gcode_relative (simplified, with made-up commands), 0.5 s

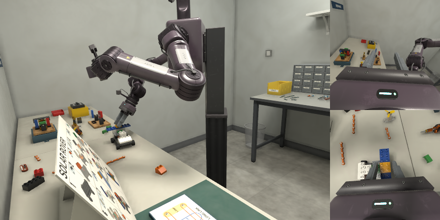R 396 206 901, 47 44 -77, 69 -73 0, 42. L 416 278 1187, 56 -82 -7, -81 -56 16, 54. Base. Camera -128 1164 1233, 25 -94 -25, -97 -25 -6

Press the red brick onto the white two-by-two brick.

T1 G91 G1 X5.4 Y-53.5 Z48.2 A0.6 B-0.6 C-4.4 S41.6
T2 G91 G1 X29.8 Y48.1 Z-49.7 A6.4 B3.0 C15.9 S54.3
